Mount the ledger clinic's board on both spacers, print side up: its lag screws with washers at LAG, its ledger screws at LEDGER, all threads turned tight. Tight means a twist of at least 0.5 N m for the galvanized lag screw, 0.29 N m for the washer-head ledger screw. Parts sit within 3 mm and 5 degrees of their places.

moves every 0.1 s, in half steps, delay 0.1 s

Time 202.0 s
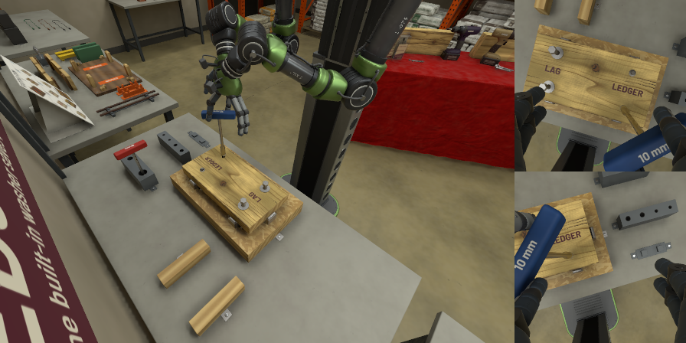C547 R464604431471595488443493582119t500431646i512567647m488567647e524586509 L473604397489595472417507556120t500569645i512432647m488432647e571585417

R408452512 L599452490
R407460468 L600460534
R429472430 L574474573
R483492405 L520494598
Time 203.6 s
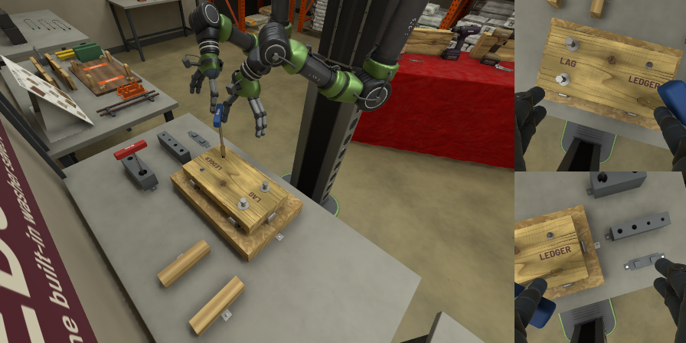C547 R452605433472595488443494582119t500431645i512567647m488567647e520587503 L484605394489596473417507556120t500569645i512432647m488432647e581586418

R582500458 L422500543
R557500458 L447498546
R533500471t500499499
L490498515
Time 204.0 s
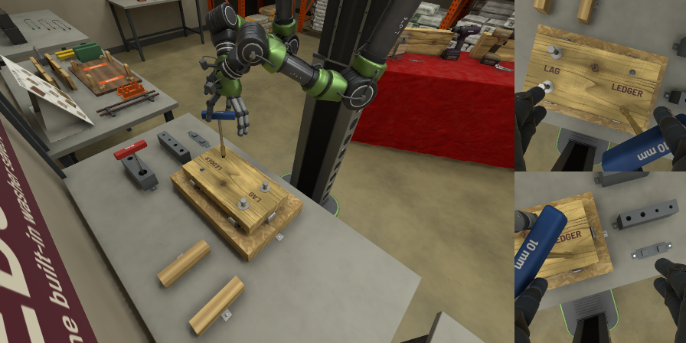C547 R465605430471595488443493582119t500431646i512567647m488567647e523586509 L472605398489595472417507556120t500569646i512432647m488432647e571585417

R507498496
hold
hold
R480484525 L524484476
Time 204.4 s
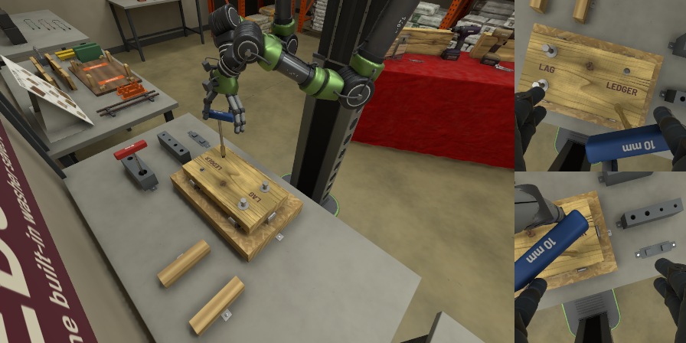C547 R466605428472595488443493582119t500431645i512567647m488567647e523586510 L470605399489595472417507556120t500569646i512432647m488432647e569584417

R456470546 L549470455
R422456543 L582456458
R402452517 L605454484
R407460471 L601462532
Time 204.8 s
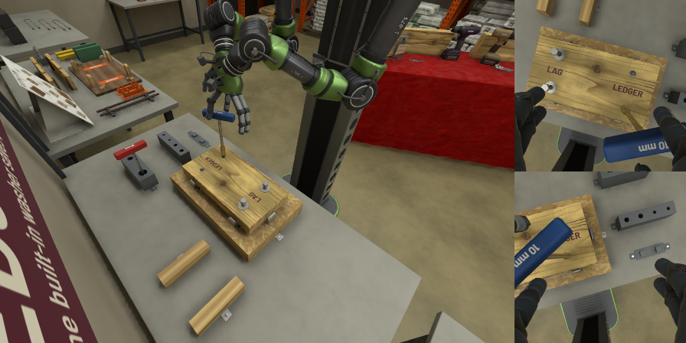C547 R461602433472595488443494582120t500431645i512567647m488567647e523586507 L475601395489595472417507556120t500569645i512432647m488432647e572585417

R429474430 L576476572
R483492405 L520494598
R529510401 L473512602
R542536425 L462536579
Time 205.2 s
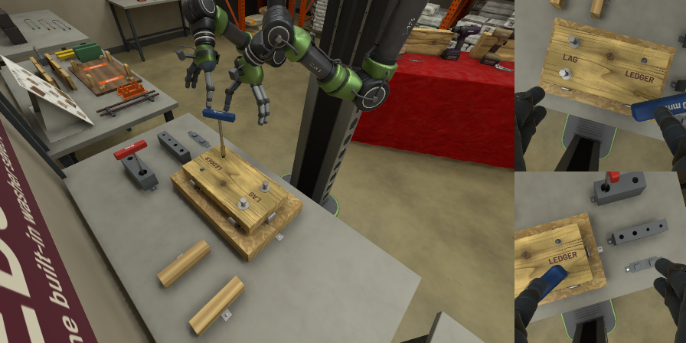C547 R449597426472595488443493582120t500431645i512567647m488567647e510587496 L488597402489595472417507556120t500569645i512432647m488432647e582587419

R525552456 L481552546
R489546500 L518546504
R461530535 L547530468
R460512567 L547512434
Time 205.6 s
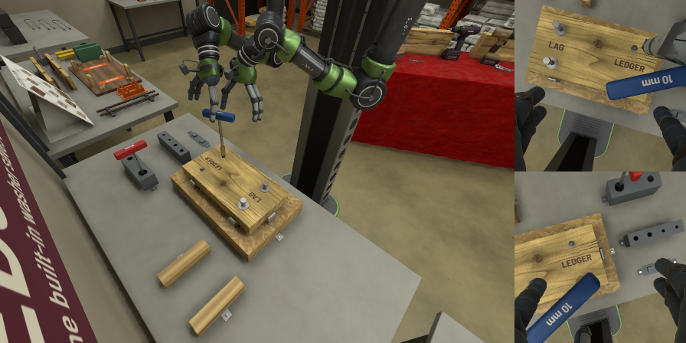C547 R452604417472595488443493582120t500431645i512567647m488567647e510587495 L484603411489595472417507556120t500569645i512432647m488432647e582587420

R476506587 L531504414
R509502592 L495502409
R543500584 L461500418
R573500557 L431500444
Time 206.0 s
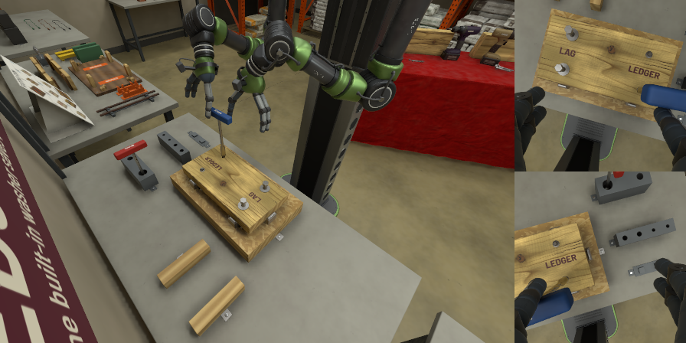C547 R448605428472595488443494582120t500430645i512567647m488567647e514587499 L489605400489595472417507556120t500569645i512432647m488432647e587587420

R590500526t500501501 L414500475
R591500487 L414500515
R578498463 L426496539
R536486482 L469484519
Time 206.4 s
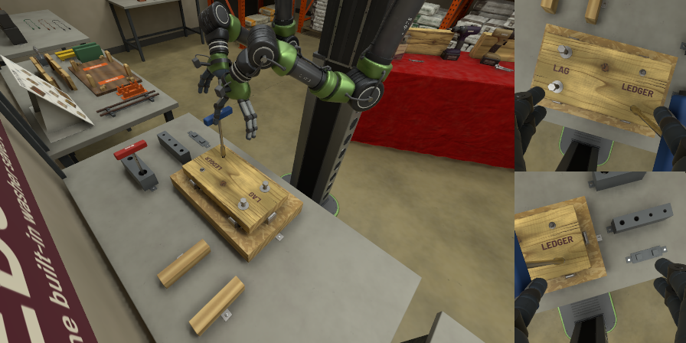C547 R459605434472595488443493582119t500431646i512567647m488567647e524586508 L477605394489596472417507556120t500569645i512432647m488432647e575585417

R487470515 L517470486
R437456528t500499499 L568458475
R407452513 L601452491
R408460469 L600460534
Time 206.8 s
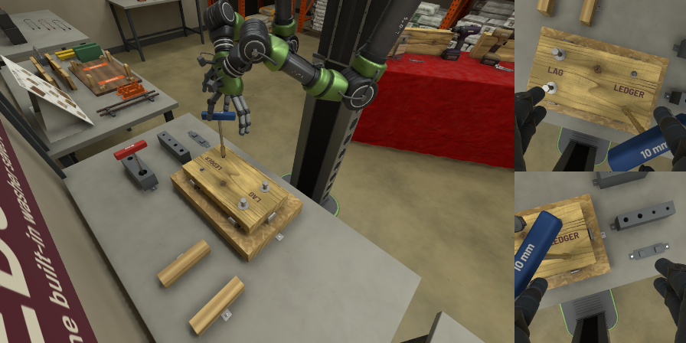C547 R461602433472595488443493582119t500431646i512567647m488567647e523586507 L476602394489595472417507556120t500569645i512432647m488432647e573585417

R429472430 L577474573
R481492404 L520494598
R528510400 L473512602
R540536424 L462536579
